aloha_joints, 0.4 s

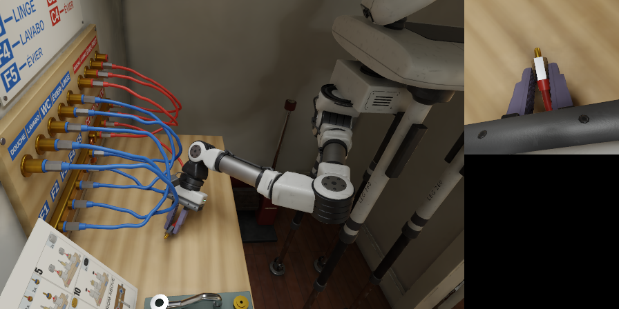R joints -71 91 99 118 -49 -90 -109, 739 204 28, 37 50 -78, 84 -54 5, 18. Torso joints 639. Camera 737 754 709, -19 -78 -60, -98 15 12
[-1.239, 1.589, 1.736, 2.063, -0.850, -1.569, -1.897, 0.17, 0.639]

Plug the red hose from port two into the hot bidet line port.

[-1.156, 1.648, 1.637, 2.273, -0.955, -1.714, -1.980, 0.00, 0.639]
